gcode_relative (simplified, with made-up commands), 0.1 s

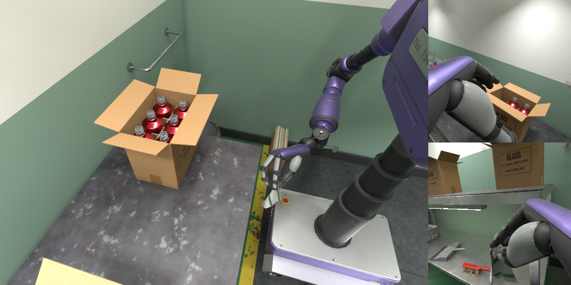R 400 43 655, 13 77 -63, 92 15 37, 3, tips 23 77 216, 38 94 221, 7 118 217, -22 102 213, -48 105 191. L 461 764 1226, 79 -26 -55, -49 -81 -32, 168, tips 26 19 216, 37 -182 218, 7 -183 219, -22 -184 213, -49 -181 180. Camera 544 717 1610, 17 -66 -73, -96 -27 2

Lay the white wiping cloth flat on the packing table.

T1 G91 G1 X-1.4 Y-7.1 Z23.4 A-0.5 B0.8 C-0.8 S0.1
